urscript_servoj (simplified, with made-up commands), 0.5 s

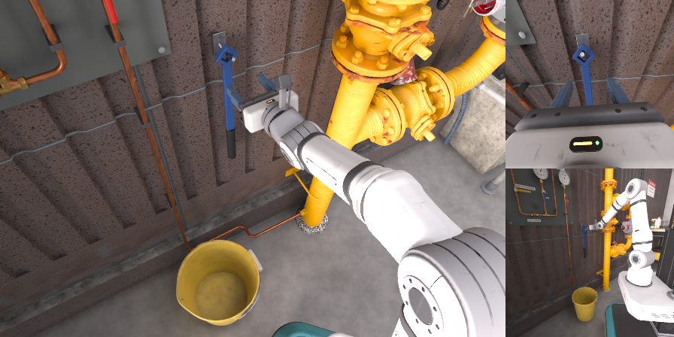R joints 55 8 119 -22 -25 18, 450 -491 966, 68 -70 -22, -71 -70 1, 65. Torso joints 244. Camera 284 79 1568, 13 -52 -84, -96 -28 2
servoj([0.9556, 0.1365, 2.0715, -0.3808, -0.4353, 0.3056])
rq_move(105)
set_torso([0.244])

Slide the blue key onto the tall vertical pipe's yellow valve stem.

servoj([0.9307, 0.3446, 2.0912, -0.2214, -0.6489, 0.1409])
rq_move(125)
